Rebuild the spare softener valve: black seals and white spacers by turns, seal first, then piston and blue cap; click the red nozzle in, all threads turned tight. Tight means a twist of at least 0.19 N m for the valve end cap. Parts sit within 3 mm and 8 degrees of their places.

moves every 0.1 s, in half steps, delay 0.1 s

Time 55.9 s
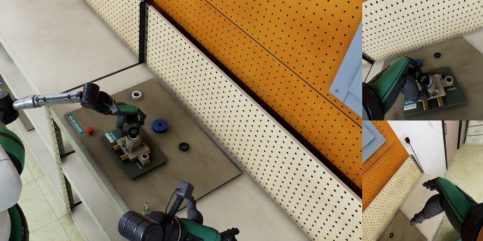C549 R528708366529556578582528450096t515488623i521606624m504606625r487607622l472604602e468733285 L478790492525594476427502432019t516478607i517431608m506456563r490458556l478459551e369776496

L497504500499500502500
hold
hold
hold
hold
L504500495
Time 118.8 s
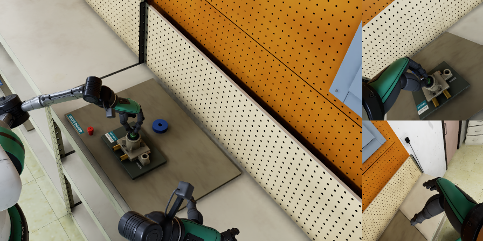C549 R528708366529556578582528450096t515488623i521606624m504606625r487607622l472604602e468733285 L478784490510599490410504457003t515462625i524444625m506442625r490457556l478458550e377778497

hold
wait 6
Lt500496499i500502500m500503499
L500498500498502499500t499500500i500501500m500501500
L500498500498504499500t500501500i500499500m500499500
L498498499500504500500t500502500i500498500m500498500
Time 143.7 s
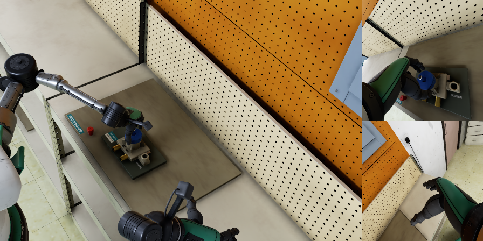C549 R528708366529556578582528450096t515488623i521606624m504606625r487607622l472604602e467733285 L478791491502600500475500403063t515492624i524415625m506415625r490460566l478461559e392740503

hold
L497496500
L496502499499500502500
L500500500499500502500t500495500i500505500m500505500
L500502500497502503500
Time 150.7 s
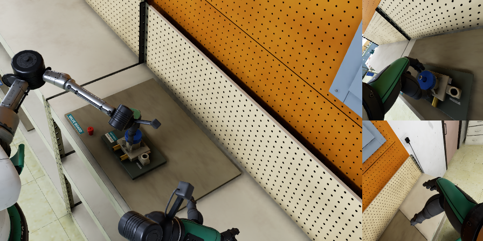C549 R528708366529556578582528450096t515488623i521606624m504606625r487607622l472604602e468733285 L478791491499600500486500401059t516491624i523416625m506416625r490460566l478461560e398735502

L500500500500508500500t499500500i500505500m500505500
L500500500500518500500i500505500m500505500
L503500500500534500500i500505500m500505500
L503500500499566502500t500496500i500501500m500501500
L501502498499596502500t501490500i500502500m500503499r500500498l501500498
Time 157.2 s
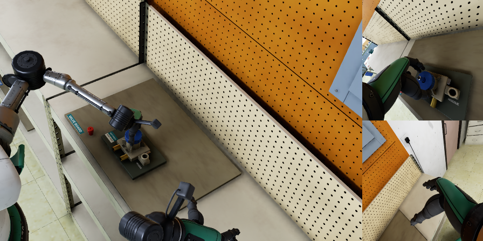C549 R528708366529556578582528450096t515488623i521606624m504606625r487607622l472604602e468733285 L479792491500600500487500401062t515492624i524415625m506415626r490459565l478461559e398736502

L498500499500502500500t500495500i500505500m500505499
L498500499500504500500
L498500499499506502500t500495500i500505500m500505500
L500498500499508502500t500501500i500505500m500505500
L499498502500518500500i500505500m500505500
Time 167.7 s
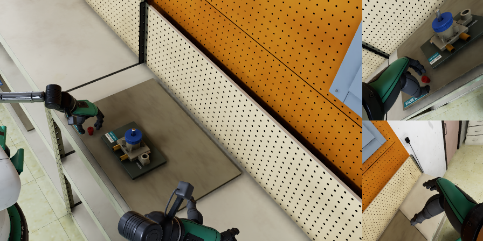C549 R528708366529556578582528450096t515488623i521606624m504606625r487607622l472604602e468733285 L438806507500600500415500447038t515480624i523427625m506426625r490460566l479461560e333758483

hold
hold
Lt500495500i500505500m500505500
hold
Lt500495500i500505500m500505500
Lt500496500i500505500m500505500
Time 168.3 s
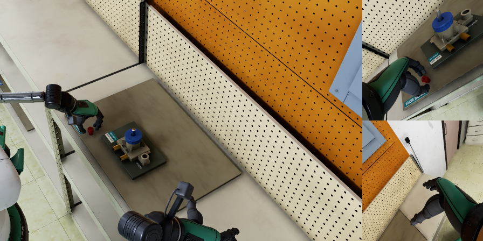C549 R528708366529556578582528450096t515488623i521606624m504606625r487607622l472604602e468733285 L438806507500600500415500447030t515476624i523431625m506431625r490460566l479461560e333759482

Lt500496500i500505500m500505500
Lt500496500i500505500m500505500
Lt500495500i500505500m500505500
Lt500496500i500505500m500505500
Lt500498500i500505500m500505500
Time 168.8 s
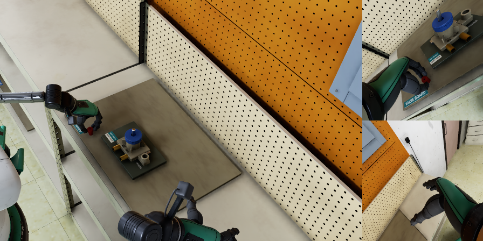C549 R528708366529556578582528450096t515488623i521606624m504606625r487607622l472604602e468733285 L438806507500600500415500447018t515470625i523438626m506437625r490460566l479461560e333759482

Lt500494498i500503499m500502499
Lt501482494i499507497m500507496r500500497l500500498
Lt503470488i498512495m499511494l500500497
L500494500t503469487i498514494m499514493r500500497l501500497
L498486499i497515494r500500497l501499497
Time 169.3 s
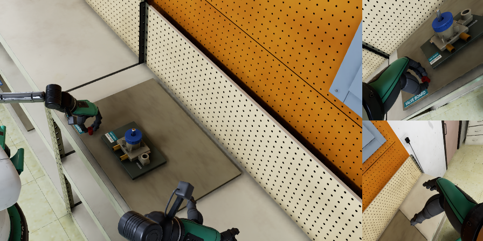C549 R528708366529556578582528450096t515488623i521606624m504606625r487607622l472604602e468733285 L438806507500600500415500447013t515468624i524440625m506439625r490460564l479461558e333759482

L498476499r500500497
L500470500r500500497l500500498
L500474500r500500497l500500498
L500486500t504474490i498513495m500513494l500500498
Lt503480493i499510497m501510496r500499497l500499498
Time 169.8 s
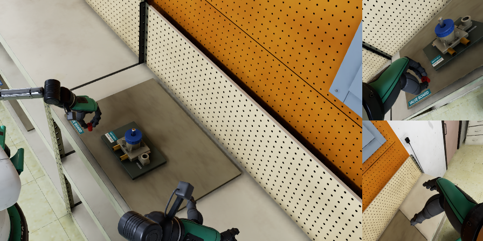C549 R528708366529556578582528450096t515488623i521606624m504606625r487607622l472604602e468733285 L438800507500600500415500447013t515467624i523440625m505439625r490460559l479460554e334759483

Ll500499498
hold
L501490498500502500500i498511496r499499499l500499499
L504474498
L509452495500504500500
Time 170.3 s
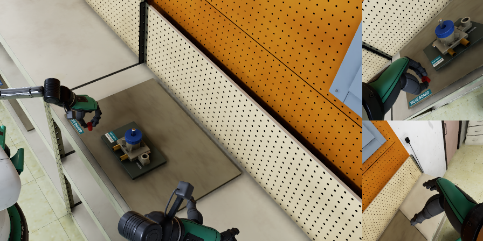C549 R528708366529556578582528450096t515488623i521606624m504606625r487607622l472604602e468733285 L438798507500600500415500447013t515468624i524440625m507439625r490459557l478459552e334759483

L519432490502504501500m499511495r500499499l500499499e527498524
L535416482500508500500e548492539
L554404475499510502500e568482556
L570406464499514502500
L585412456500516500500
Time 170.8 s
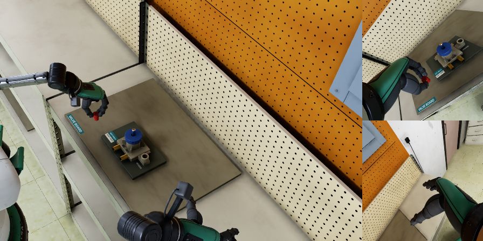C549 R528708366529556578582528450096t515488623i521606624m504606625r487607622l472604602e468733285 L447778502499600500412499453013t515468624i524440625m506439625r490458556l478458551e343756491

L597432450500518500500
L605456447499516502500
L607490445499516502500t503478492i498511496r500499500
L603528447498516499500t504475490i498513495m499513494
L588562456498514499500t504472488i497514494m499514493
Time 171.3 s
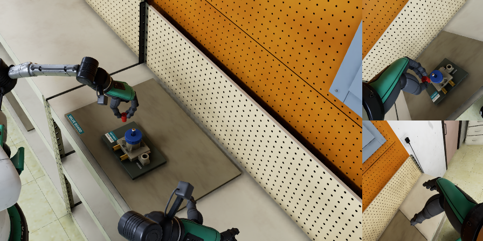C549 R528708366529556578582528449096t515488623i521606624m504606625r487607622l472604602e468733285 L473767489498600499406498467013t515468624i524440625m506439625r490457556l478458551e371745503

L564584469498512499500t504471488i497515494m499515493
L539588480500508497500
L520578491500504497500
L509558495
L504536498t504474490i498513495m500513494
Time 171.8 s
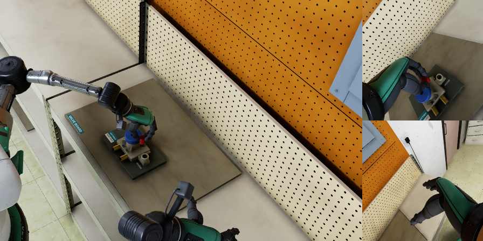C549 R528708366529556578582528450096t515488623i521606624m504606625r487607622l472604602e468733285 L486787483498600498403498474013t515468624i524440625m506439625r490457556l478458551e383744504

L501518498t503480493i498510496m500510495
hold
hold
hold
hold
L500500500
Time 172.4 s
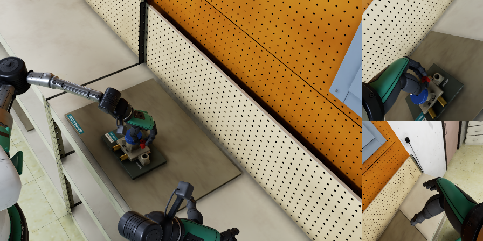C549 R528708366529556578582528450096t515488623i521606624m504606625r487607622l472604602e468733285 L487790483499600499403498474013t516468624i524440625m506439625r490457556l478458551e383745504

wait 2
L500500497
L501500493
L503500490e507494501
L503500490e507492501
L503500490
L502504488
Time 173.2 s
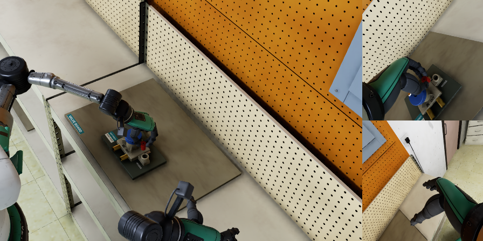C549 R528708366529556578582528450096t515488623i521606624m504606625r487607622l472604602e467733285 L487790481499600499403498474013t516468624i524440625m506439625r490457556l478458551e384744504

L502502488
L502500488
L503500490
L503500490
L502500491
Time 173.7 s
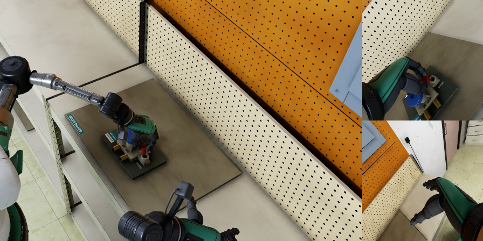C549 R528708366529556578582528450096t515488623i521606624m504606625r487607622l472604602e467733285 L488791478498600499403498474013t516468624i524440625m506439625r490457556l478458551e386744504

L502502488
L502502488
L502502488
L502502491
L503506497
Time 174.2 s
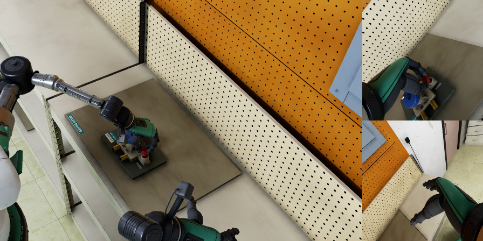C549 R528708366529556578582528450096t515488623i521606624m504606625r487607622l472604602e467733285 L489791475498600499403498474013t516468624i524440625m506439625r490457556l478458551e388744504

L502508501
L502510501
L502510501
L502510501
L500512500499500502500t502478492i498511496m500511495
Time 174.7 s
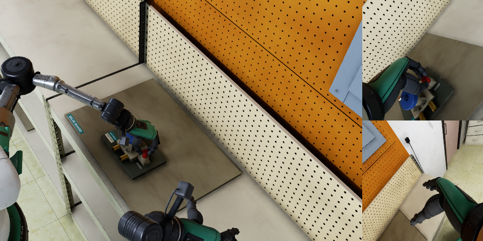C549 R528708366529556578582528450096t515488623i521606624m504606625r487607622l472604602e467733285 L489793475499600499403498474013t516468624i524440625m506439625r490457556l478458551e388744504

L500512500t502479493i498510497m500510496
L498512499t502478492i498511496m500511495
Lt502475491i498513496m500512495
Lt503472489i498514495m499514494
Lt503471487i497515494m499514493
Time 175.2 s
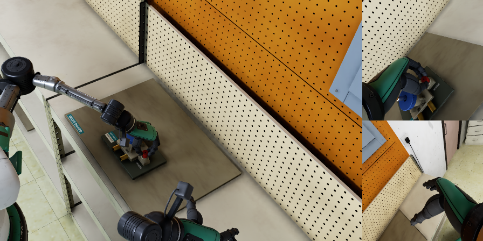C549 R528708366529556578582528450096t515488623i521606624m504606625r487607622l472604602e467733285 L489795475498600498403498474013t515468624i524440625m506439625r490457556l478458551e389744504

Lt504471488m499515493
hold
hold
L499508502t505462481i497519492m500519490
L499514502t506460479i497521491m500520489
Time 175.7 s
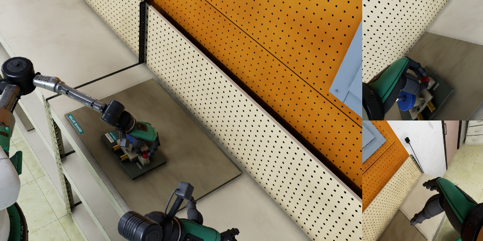C549 R528708366529556578582528450096t515488623i521606624m504606625r487607622l472604602e467733285 L489795475498600498403498474013t515467624i523440625m505439625r490457556l478458551e389744504

L498518499
L498520499m499521489
L499520502
L499520504
hold
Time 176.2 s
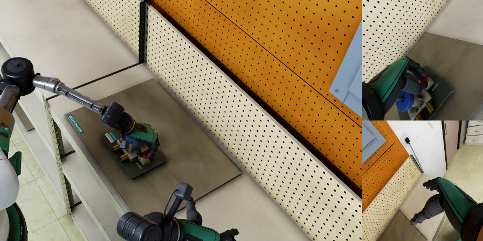C549 R528708366529556578582528450096t515488623i521606624m504606625r487607622l472604602e467733285 L490797475499600498403499475011t514467624i521440625m501440624r490457556l478458551e389745504

L497520503
hold
hold
L498524506
L498528506t505461479i499522490
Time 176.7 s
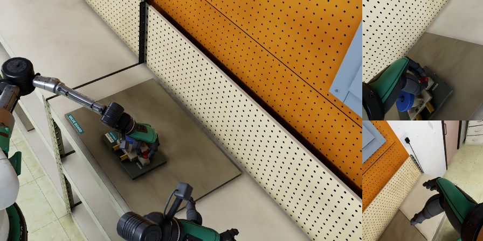C549 R528708366529556578582528450096t515488623i521606624m504606625r487607622l472604602e467733285 L490797475499600499403499475011t515467624i521440625m501440624r490457556l478458551e389745504

L498532506t506460478m504518491
L498530506
L496530505
L496532505
hold
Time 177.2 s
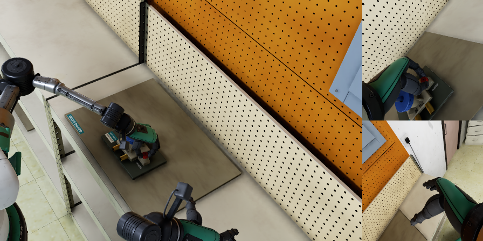C549 R528708366529556578582528450096t515488623i521606624m504606625r487607622l472604602e467733285 L490798475500600499403499474013t516468624i518441624m508440624r490457556l478458551e389745504

hold
hold
L496518502499502504500t503467485i502517493m498515493
L497506500t501488496i501505498m499505498
L500506500500504503500t500501500i499500500m499500500
Lt499501500i498499500m500499500
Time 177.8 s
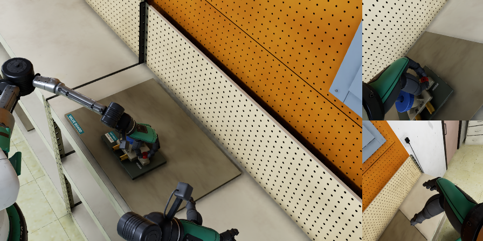C549 R528708366529556578582528450096t515488623i521606624m504606625r487607622l472604602e467733285 L490798475499600498403498475013t518469624i521441624m508440624r490457556l478458551e389745504

L498506499500504500500t499501500i499498500m501498500
L497502500499504502500t499501500i499497500m501497500
L499492502t499505500i499494500m501494500r500501501l500501501
L499478502t499511500i501487501m500489501r500501502l501503503
L501458506491496498500t499515500i502482501m500485501r500502506l501503504
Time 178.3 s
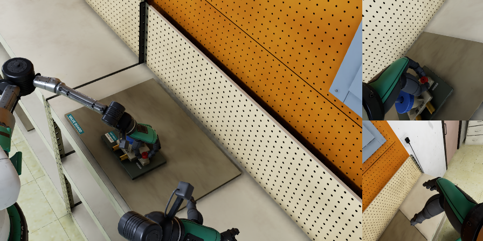C549 R528708366529556578582528450096t515488623i521606624m504606625r487607622l472604602e467733285 L490798475498600498402497478021t517472624i519437625m508436624r490457556l478458551e389745504

L501442514481490495500t499515500i502481501m500484501r500501504l501502505
L504438529465480489500i502488500m499489500r500503504
L507444545451470484500i502495500r500502503
L509458556444464477500r500501503l500500502
L509470559446462474500
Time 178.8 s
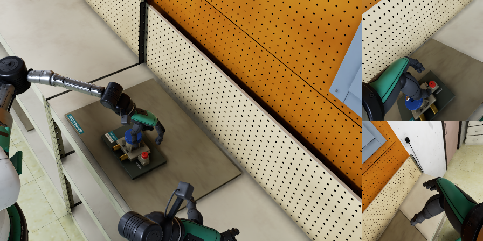C549 R528708366529556578582528450096t515488623i521606624m504606625r487607622l472604602e467733285 L491784480507597476406498465059t515490624i522416626m507416625r490461562l479461557e382744504

L510478560449458471500i501500500l500500502
L512482561454454468500r500499501
L511488563461448468500r500499501l500500502
L513490567468444469500r500499501
L515494574479438472500r500500501
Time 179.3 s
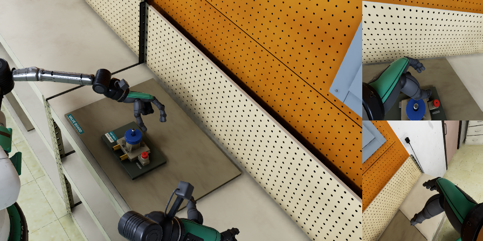C549 R528708366529556578582528450096t515488623i521606624m504606625r487607622l472604602e467733285 L495777495547572449427499432060t515491624i524416626m507416625r490460565l478461559e370746503

L520494580486436479500
Re501500498 L524492584494438488500e526510506
L527490584501444496500e543504507
L525494574503458503500
L522492562503472505500
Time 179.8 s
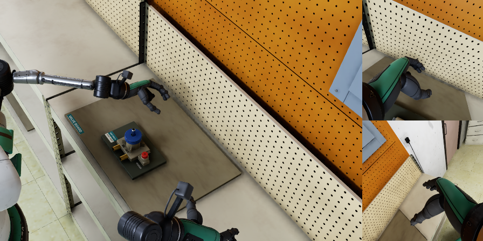C549 R528708366529556578582528450096t515488623i521606624m504606625r487607622l472604602e467733285 L501776517578558476470499404060t515491624i524416626m507416625r490460566l478461560e372747503

L513500541
L507498523
L501500511
hold
L500500500
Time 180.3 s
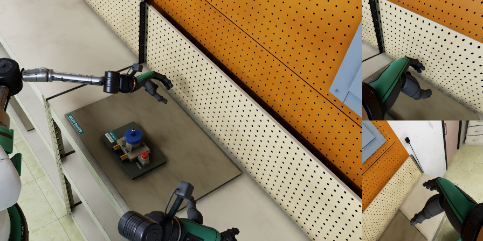C549 R528708366529556578582528450096t515488623i521606624m504606625r487607622l472604602e467732284 L504775527579560486482500402060t515491624i524416626m507416625r490460566l478461560e378746504

hold
hold
hold
hold
hold
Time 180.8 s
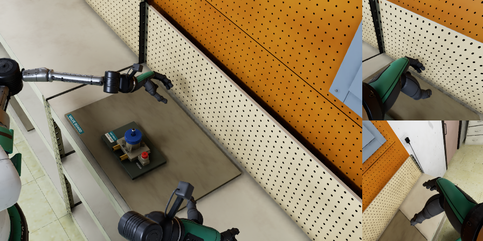C549 R528708366529556578582528450096t515488623i521606624m504606625r487607622l472604602e467732284 L504775527579560486482500402060t515491624i524416626m507416625r490460566l478461560e378746504

hold
hold
hold
hold
hold
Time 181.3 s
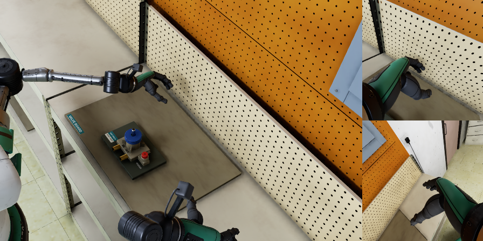C549 R528708366529556578582528450096t515488623i521606624m504606625r487607622l472604602e467732284 L504775527579560486482500402060t515491624i524416626m507416625r490460566l478461560e378746504

done
